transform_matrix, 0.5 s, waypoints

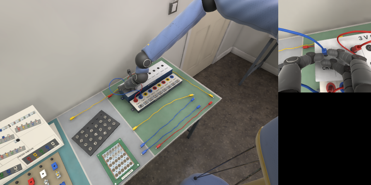R 753 -543 87, 49 -31 -82, -74 -64 -20, 0, tips 0 -13 160, 15 16 162, -15 -1 156. Base. Camera 494 119 921, 15 -60 -79, -98 -20 -4
matrix: 0.460 -0.742 0.489 0.753 -0.703 -0.640 -0.310 -0.543 0.543 -0.201 -0.816 0.087; gripper: 0.000; thumb: 0.000 -0.013 0.160; index: 0.015 0.016 0.162; middle: -0.015 -0.001 0.156
base: 0.000 0.000 0.000

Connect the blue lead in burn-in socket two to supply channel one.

matrix: 0.423 -0.905 0.054 0.760 -0.905 -0.424 -0.018 -0.550 0.039 -0.041 -0.998 0.112; gripper: 0.017; thumb: 0.000 -0.021 0.159; index: 0.015 0.019 0.160; middle: -0.015 0.018 0.160
